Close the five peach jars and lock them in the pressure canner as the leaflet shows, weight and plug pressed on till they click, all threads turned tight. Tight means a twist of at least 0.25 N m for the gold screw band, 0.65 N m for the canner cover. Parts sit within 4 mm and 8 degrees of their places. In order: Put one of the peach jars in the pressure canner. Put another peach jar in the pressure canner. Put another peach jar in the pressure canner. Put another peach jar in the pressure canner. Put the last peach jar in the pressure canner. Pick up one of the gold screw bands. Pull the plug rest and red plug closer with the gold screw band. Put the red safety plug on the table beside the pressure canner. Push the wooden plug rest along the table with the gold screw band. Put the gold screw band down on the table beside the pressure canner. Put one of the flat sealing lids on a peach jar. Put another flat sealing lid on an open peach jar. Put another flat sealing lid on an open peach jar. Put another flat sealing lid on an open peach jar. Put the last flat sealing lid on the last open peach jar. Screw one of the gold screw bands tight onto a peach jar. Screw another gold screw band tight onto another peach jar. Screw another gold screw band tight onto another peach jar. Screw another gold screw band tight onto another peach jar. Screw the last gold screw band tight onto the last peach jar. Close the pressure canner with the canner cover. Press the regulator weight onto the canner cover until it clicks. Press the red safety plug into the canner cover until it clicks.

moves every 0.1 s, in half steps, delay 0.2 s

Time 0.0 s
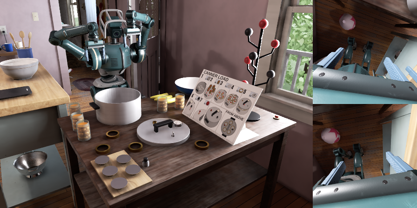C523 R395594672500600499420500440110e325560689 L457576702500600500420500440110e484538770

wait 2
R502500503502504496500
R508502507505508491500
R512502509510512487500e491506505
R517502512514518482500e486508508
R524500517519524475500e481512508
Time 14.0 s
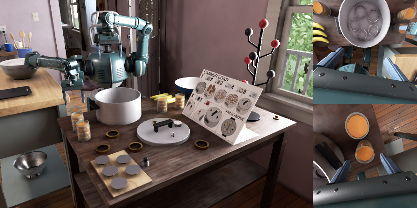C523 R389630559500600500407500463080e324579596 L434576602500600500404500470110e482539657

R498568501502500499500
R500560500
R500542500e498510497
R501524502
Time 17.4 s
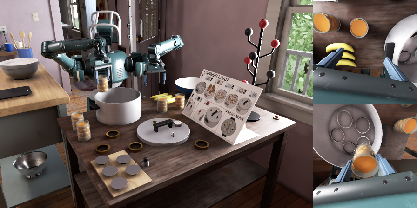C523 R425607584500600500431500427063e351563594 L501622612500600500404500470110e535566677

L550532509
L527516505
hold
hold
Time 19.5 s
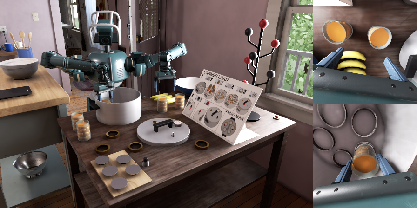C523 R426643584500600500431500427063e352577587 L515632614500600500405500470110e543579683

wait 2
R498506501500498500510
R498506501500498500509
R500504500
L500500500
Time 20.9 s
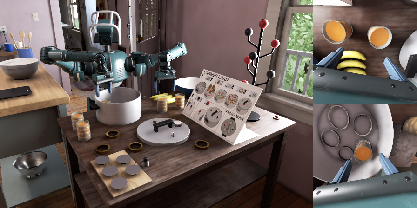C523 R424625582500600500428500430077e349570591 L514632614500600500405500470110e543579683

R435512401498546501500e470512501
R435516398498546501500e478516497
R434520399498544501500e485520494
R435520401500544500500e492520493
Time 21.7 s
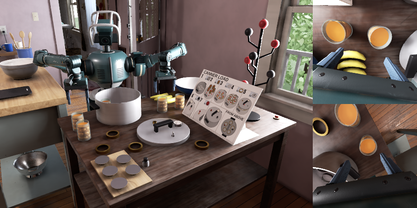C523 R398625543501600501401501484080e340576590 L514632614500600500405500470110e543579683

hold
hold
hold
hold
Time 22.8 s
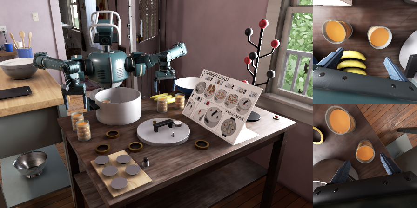C523 R397630540500600500401500488080e340578589 L514632614500600500405500470110e543579683

R497570500
R498562501e493520495
R500544500
R500524500
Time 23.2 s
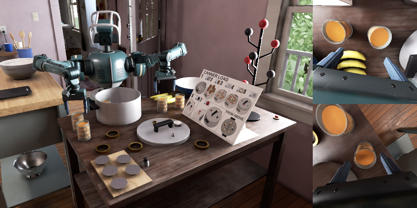C523 R396639540500600500401500488080e339582588 L514632614500600500405500470110e543579683

R500510500
R500502500
hold
R500500500500500500473
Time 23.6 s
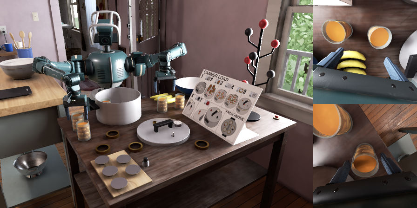C523 R396645540500600500401500488080e338584588 L514632614500600500405500470110e543579683

hold
hold
hold
hold
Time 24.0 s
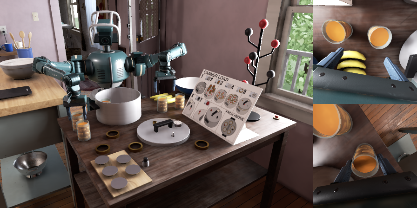C523 R396646540500600500401500488064e338584588 L514632614500600500405500470110e543579683

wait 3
R500488500
R500472500
R503446500
R503424500
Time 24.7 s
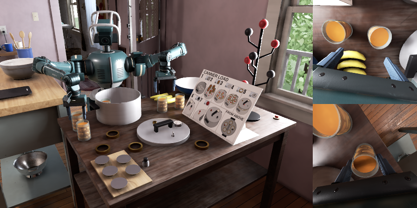C523 R396644540500600500401500488063e338584588 L514632614500600500405500470110e543579683

R502402499e511460511
R504384502e520450515
R520380512500496500500e530450515
R539390523500492500500e540456512
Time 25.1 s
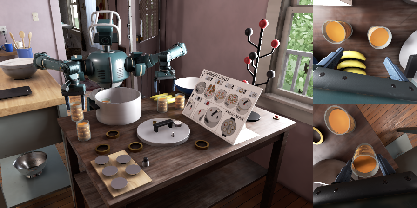C523 R397627540500600500401500488063e340579589 L514632614500600500405500470110e543579683

R564416539498488501500e549462510
R585446553498486501500e555468508
R599474562500482500500e557478504
R602494565502482499500e560486501
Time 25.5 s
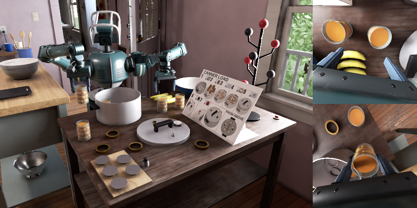C523 R407607546500600500402500482063e348569592 L514632614500600500405500470110e543579683

R602504565500482500500e562492502
R597506561500482500500e565494505
R580504549500486500500e558494505
R557502534500490500500e543496507
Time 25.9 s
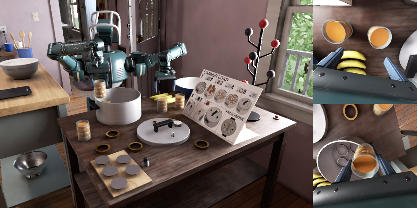C523 R429606560500600500405500469063e360565592 L514632614500600500405500470110e543579683

R529500518
hold
R500498500
hold
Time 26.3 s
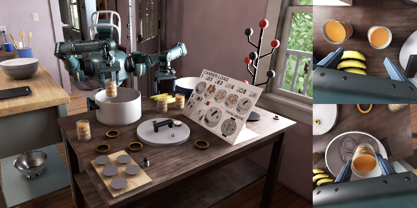C523 R439607566500600500407499463063e370565593 L514632614500600500405500470110e543579683

R500502500
R498526501
R497554500
R499576498
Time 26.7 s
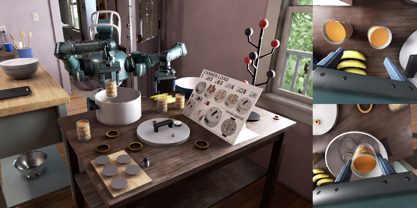C523 R439608566500600500407500463063e370565593 L514632614500600500405500470110e543579683

R499584498e488530481
R498588501e490528485
R498584501e493530485
R500568500e497528487
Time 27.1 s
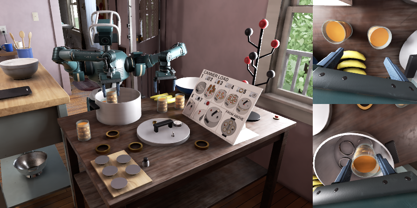C523 R439624566500600500407499463063e368570589 L514632614500600500405500470110e543579683

R500548500e498520491
R500534500e498514494
R498530501e499512496
R500526500e499510496
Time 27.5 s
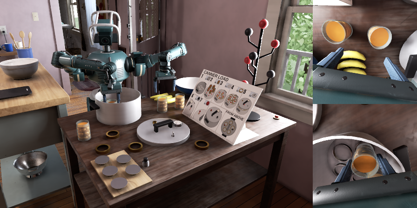C523 R439638566500600500407500463063e367576587 L514632614500600500405500470110e543579683

R500524500e500510497
R500514500e500506497
Re500502500
hold
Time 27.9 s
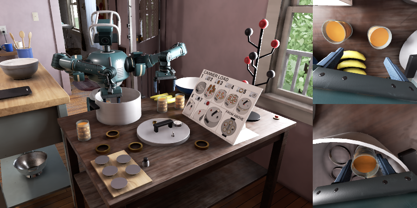C523 R439644566500600500407500463063e367579586 L514632614500600500405500470110e543579683

hold
R501508502500500500510
R501508502500500500509
hold
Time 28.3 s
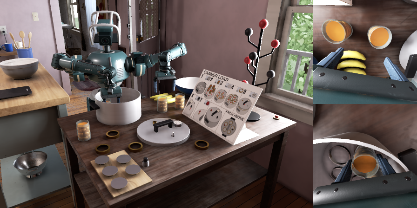C523 R439644566500600500407500463063e367579586 L514632614500600500405500470110e543579683

hold
R498494501 L497498500500496500470
R500466500 L483498491501474502500
R499434498 L466498483500448500500
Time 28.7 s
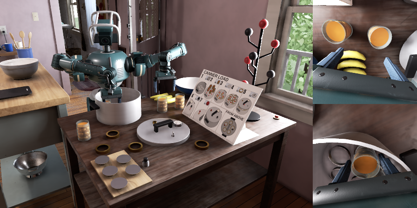C523 R439645566500600500407500463072e367579586 L514632614500600500405500470110e543579683

R490404500e491458517 L456496476502426499500e480466465
R476392501e479452522 L455496472500412500500e476466460
R440408501500502500500e446460519 L463496473500406500500e483484462
R406440503e411476516 L473496475500404500500
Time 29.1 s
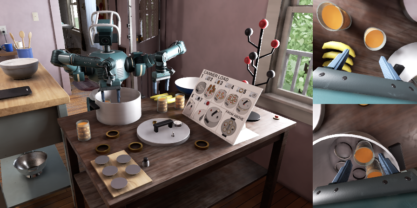C523 R437629566500600500407500463072e366574588 L507631610500600501425501434080e541575678

R381474504500504500500e388492517 L483496475500404500500
R374496505501504502500e382508519 L494496477499404498500
R373506506501504502500e383518526 L507500479500406500500e498504484
R374508505501504502500e386524533 L517498479500406500500
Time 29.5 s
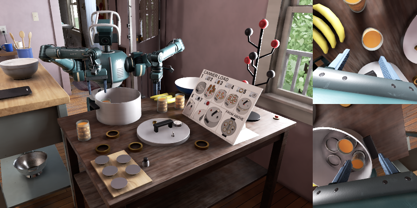C523 R417618567500600499406500465072e349568592 L502630605500600500485500401080e537571672

R374508505500504500500e391530540 L526500482500406500500
R374512505500504500500e396538546 L530498484499408498500e505510496
R381526507503504500500e406546546 L533500487500422500500
R397540505501504502500e422550543 L531502491500442500500
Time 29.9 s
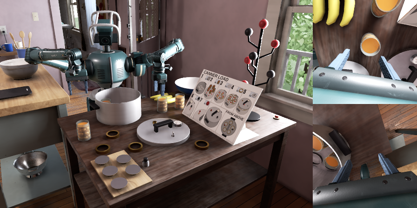C523 R390620568501600499405500468072e325573599 L506630601500600500552500414080e536570669

R434552504 L516500495500468500500
R473554501
R494538499501500502500
hold
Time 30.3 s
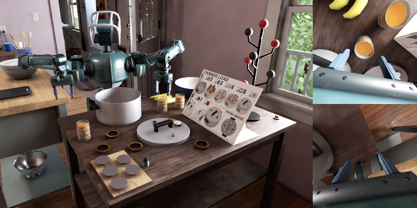C523 R371629569501600500405501470072e308583608 L511630599499600500579501438080e537572669

hold
hold
L498526504500500497500
L498554507e514528499
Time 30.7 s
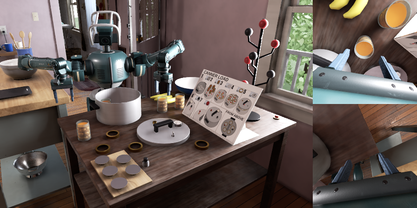C523 R371632569500600500405500470072e307585608 L511630599499600500579501438080e537572669

L499566506500500500500e519542495
L500560503
L498542501
L500524500
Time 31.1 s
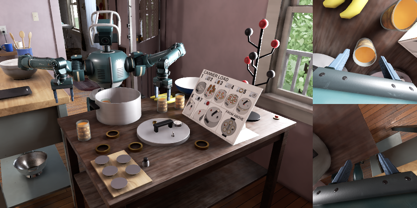C523 R371632569500600500405500470072e307585608 L510641600500600500579500438080e539577669

L500510500
L501504502
hold
L500500500500500500473
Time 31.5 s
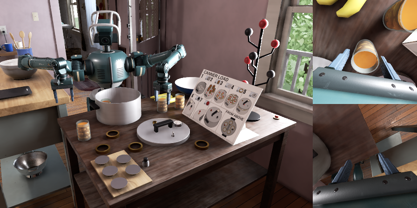C523 R371632569500600500405500470072e307585608 L510645600500600500579500438080e540580668

hold
hold
hold
hold
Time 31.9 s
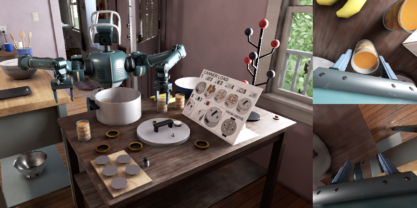C523 R371632569500600500405500470072e307585608 L510645600500600500579500438065e540580668

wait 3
L500488500
L500472500
L500446497
L499426498
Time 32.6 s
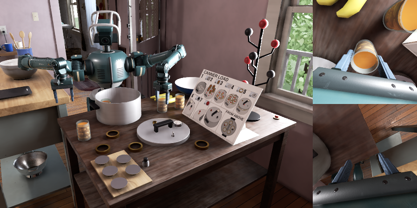C523 R371632569500600500405500470072e307585608 L510645600500600501579500438063e540580668

L499402498
L494384499e481456505
L476380496e471448495
L454390493500498500500e465448484
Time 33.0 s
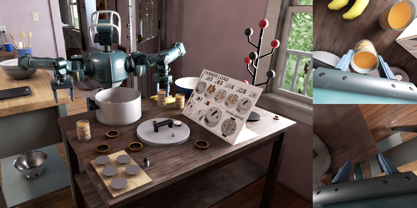C523 R371632569500600500405500470072e307585608 L510630600500600500579500438063e539576669

L426418490500496500500e458452472
L400446487499494498500
L385476486499494498500
L379494486500494500500
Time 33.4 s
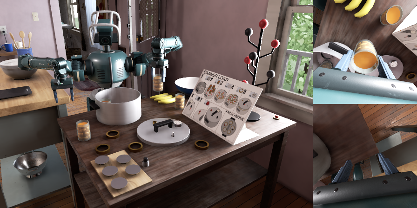C523 R371632569500600500405500470072e307585608 L501608599500600500580500439063e531565666

L379506486501494502500e443472450
L385508486500494500500e439474454
L406506490500496500500e448480462
L433504492498496501500e461488472
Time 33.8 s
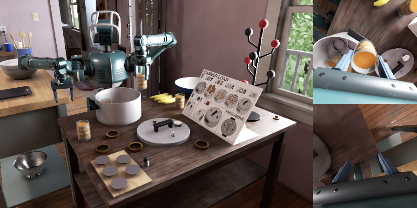C523 R371632569500600500405500470072e307585608 L476606596500600500582500443063e520558656

L465500494e479494486
L489500499e492498496
hold
hold
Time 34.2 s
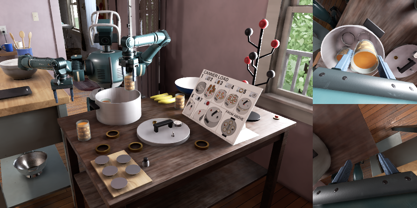C523 R371632569500600500405500470072e307585608 L461607594501600500584499445063e511555650

hold
hold
L500524503
L500554503
L500578503
